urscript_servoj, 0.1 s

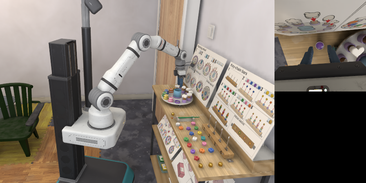R joints -47 36 78 -4 60 32, 525 481 59, 9 3 -100, 30 -95 0, 40. Torso joints 290. Base. Camera 473 -1038 655, -16 90 -41, 98 18 2
servoj([-0.8249, 0.6329, 1.3555, -0.0633, 1.0430, 0.5503])
rq_move(162)
set_torso([0.290])
set_base([0.000, 0.000, 0.0000])

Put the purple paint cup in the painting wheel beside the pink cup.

servoj([-0.8234, 0.6320, 1.3601, -0.0617, 1.0356, 0.5494])
set_base([0.000, 0.000, 0.0001])
